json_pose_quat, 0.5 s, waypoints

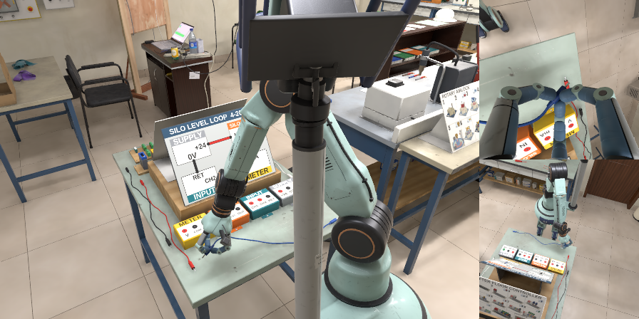R 316 255 98, 4 33 -94, 70 66 26, 9, tips 0 -14 132, 8 5 132, -11 8 133. Base. Camera -372 534 907, 73 -42 -54, -52 -86 -2
{"arm": {"position": [0.316, 0.255, 0.098], "rotation": [0.046, -0.378, -0.910, -0.163], "gripper": 0.009, "thumb": [0.000, -0.014, 0.132], "index": [0.008, 0.005, 0.132], "middle": [-0.011, 0.008, 0.133]}, "base": [0.000, 0.000, 0.000]}

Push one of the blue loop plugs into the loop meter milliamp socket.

{"arm": {"position": [0.348, 0.235, 0.110], "rotation": [-0.014, -0.322, -0.941, -0.103], "gripper": 0.000, "thumb": [0.000, -0.010, 0.130], "index": [0.009, 0.005, 0.132], "middle": [-0.007, 0.001, 0.128]}}
